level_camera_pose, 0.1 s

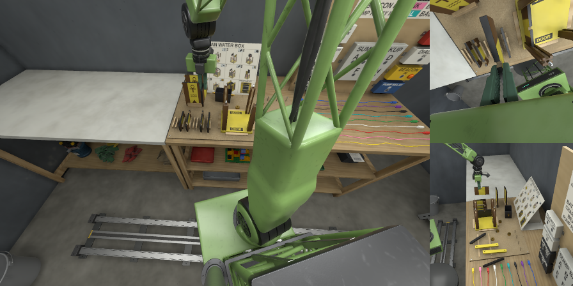R -51 377 578, 0 100 0, 99 0 -14, 8. Camera 599, 0 81 59, 100 0 0
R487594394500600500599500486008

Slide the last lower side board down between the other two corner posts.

R497586394500600500599500488000
